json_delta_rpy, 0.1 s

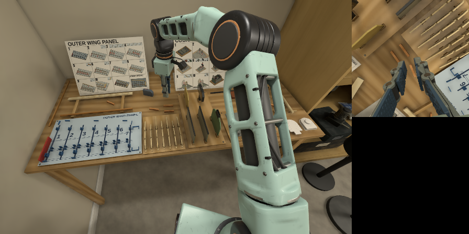R 541 350 1021, 0 0 -100, -100 0 0, 19. Base. Head 15 51. Camera -7 154 1537, 61 17 -77, 27 -96 0

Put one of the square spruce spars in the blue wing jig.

{"base": {"forward": 6.9, "left": 7.3, "turn_left": 1.1}}
